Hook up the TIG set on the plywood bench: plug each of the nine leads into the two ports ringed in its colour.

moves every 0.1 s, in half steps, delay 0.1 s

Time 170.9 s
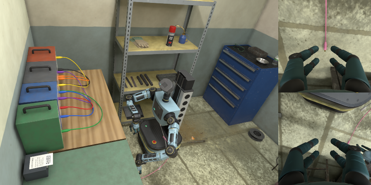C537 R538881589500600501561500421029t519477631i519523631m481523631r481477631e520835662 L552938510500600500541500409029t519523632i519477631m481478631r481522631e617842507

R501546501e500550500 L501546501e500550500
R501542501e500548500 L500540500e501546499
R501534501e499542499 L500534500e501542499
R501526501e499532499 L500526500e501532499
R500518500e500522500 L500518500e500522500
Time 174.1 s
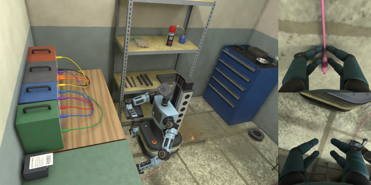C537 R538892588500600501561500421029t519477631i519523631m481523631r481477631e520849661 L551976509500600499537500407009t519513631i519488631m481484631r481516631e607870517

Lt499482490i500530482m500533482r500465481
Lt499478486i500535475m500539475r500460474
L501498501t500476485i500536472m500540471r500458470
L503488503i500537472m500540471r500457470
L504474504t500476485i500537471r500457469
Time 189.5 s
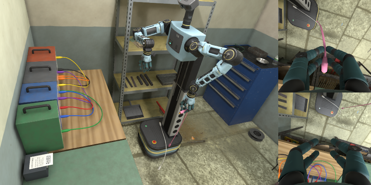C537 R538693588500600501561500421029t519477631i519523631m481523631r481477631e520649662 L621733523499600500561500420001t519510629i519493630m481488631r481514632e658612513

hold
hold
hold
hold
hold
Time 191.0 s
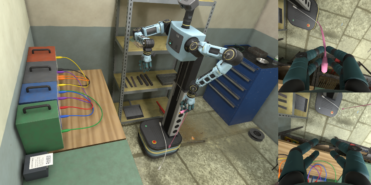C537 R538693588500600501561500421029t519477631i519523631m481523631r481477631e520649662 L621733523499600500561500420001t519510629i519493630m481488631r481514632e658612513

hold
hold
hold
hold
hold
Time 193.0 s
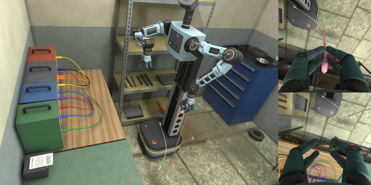C537 R538693588500600501561500421029t519477631i519523631m481523631r481477631e520649662 L621733523499600500561500420001t519510629i519493630m481488631r481514632e658612513

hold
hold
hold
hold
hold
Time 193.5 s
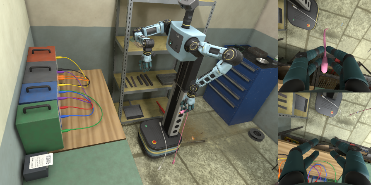C537 R538693588500600501561500421029t519477631i519523631m481523631r481477631e520649662 L621733523499600500561500420001t519510629i519493630m481488631r481514632e658612513

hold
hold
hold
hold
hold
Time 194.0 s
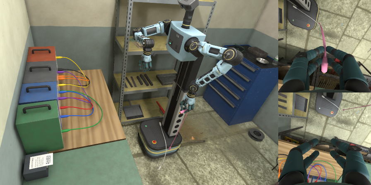C537 R538693588500600501561500421029t519477631i519523631m481523631r481477631e520649662 L621733523499600500561500420001t519510629i519493630m481488631r481514632e658612513

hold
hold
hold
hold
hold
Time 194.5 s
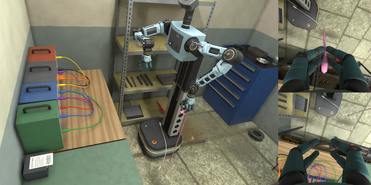C537 R538693588500600501561500421029t519477631i519523631m481523631r481477631e520649662 L621733523499600500561500420001t519510629i519493630m481488631r481514632e658612513

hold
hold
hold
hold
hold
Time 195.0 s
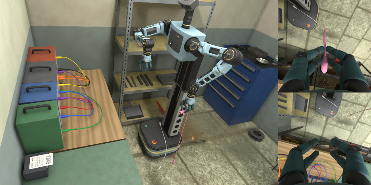C537 R538693588500600501561500421029t519477631i519523631m481523631r481477631e520649662 L621733523499600500561500420001t519510629i519493630m481488631r481514632e658612513

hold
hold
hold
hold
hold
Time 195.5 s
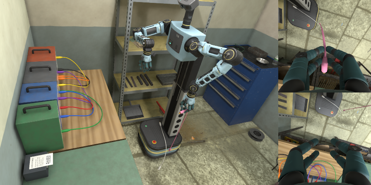C537 R538693588500600501561501421029t519477631i519523631m481523631r481477631e520649662 L621733523499600500561500420001t519510629i519493630m481488631r481514632e658612513

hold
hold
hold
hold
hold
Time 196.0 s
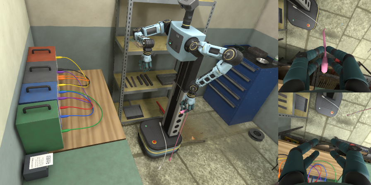C537 R538693588500600501561500421029t519477631i519523631m481523631r481477631e520649662 L621733523499600500561500420001t519510629i519493630m481488631r481514632e658612513

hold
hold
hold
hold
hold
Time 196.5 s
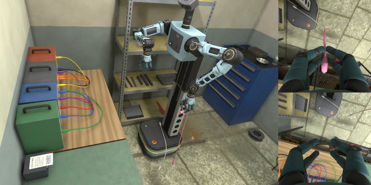C537 R538693588500600501561500421029t519477631i519523631m481523631r481477631e520649662 L621733523499600500561500420001t519510629i519493630m481488631r481514632e658612513

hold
L497496503
L493494501
L485490498500498500500
L476486495
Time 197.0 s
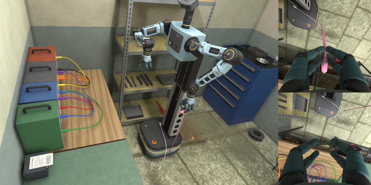C537 R538693588500600501561500421029t519477631i519523631m481523631r481477631e520649662 L620733523499600500561500420001t519510629i519493630m481488631r481514632e658612513

L463480493500498500500
L454474491501498501500
L444468487501498501500
L434464482501496501500
R501498504 L421460480501496501500
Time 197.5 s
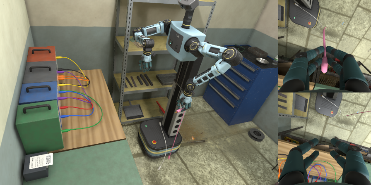C537 R538693588500600501561501421029t519477631i519523631m481523631r481477631e520649662 L612728521499600501562501422001t519510629i519493630m481488631r481514632e657612513

L412454478501494501500
L402448474501494501500
L395442472503494503500
L392436475503494503500
L395428478504494504500
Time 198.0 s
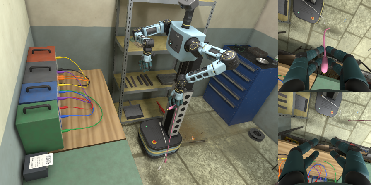C537 R538692588500600501561501421029t519477631i519523631m481523631r481477631e520649662 L591718515499600502565502424001t519510629i519493630m481488631r481514632e653617509

L400418486504492504500
L408406492504492507500
L421396503505490509500
L433388510507490510500
L447382519510488510500
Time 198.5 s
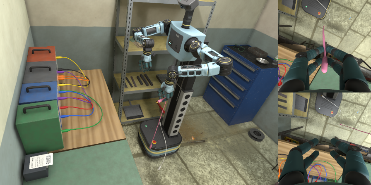C537 R537692588500600501561501421029t519477631i519523631m481523631r481477631e520649662 L569699511495600505570507428001t519510629i519493630m481488631r481514632e646625505

L459378527510488510500
L471376533510488510500
L480374537508488512500
L489374541509488513500
L496376545512488513500
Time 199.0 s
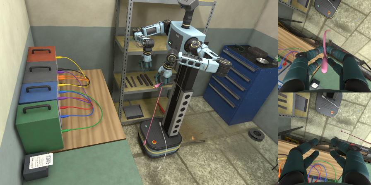C537 R537692588500600501561501421029t519477631i519523631m481523631r481477631e520649662 L560672517486598511575518436001t519510629i519493630m481488631r481514632e643627504

L501380548514488515500
L507384548512488516500
L512390549512486516500
L518396549512486516500
L522402550514488517500
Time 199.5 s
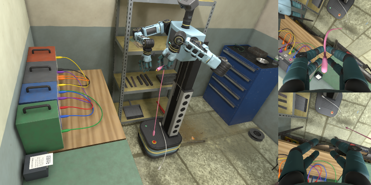C537 R537692588500600501561501421029t519477631i519523631m481523631r481477631e520649662 L559645526474595517578532445001t519510629i519493630m481488631r481514632e642626504

L526408552515488519500
L529418549512490519500
L529428546511490517500
L527438541511490515500
L523448536509492513500
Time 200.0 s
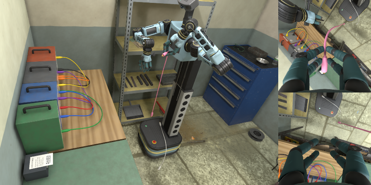C537 R538692588500600501561500421029t519477631i519523631m481523631r481477631e520649662 L565625537459588523576547456001t519510629i519493630m481488631r481514632e643624505

L519458529508494512500
L513466523505496509500
L511476517505496506500
L507484513
L505490509
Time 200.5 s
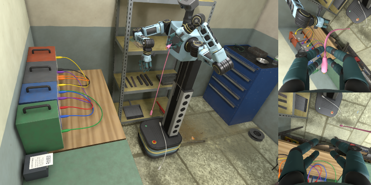C537 R538692588500600501561500421029t519477631i519523631m481523631r481477631e520649662 L568616542451583525574555462001t519510629i519493630m481488631r481514632e644624505

hold
hold
hold
hold
hold
